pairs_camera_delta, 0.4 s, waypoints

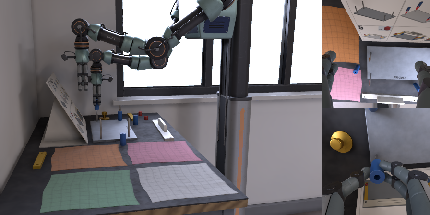R -330 -30 1735, -2 98 19, 21 19 -96, 13, tips 0 -17 145, 12 13 146, -12 15 147. L -325 -93 1411, -1 98 19, -22 -19 96, 126, tips 0 75 145, 12 -74 147, -12 -74 147. Base. Camera 426, 1 -98 -19

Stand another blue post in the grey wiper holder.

R: position x=+0 y=+11 z=+2 grip=-13 thumb thumb_x=+0 thumb_y=+15 thumb_z=-6 index index_x=+0 index_y=-11 index_z=-4 middle middle_x=+0 middle_y=-13 middle_z=-5 | L: position x=+0 y=+0 z=+0 | base forward=+0 left=+0 turn_left=+0.0
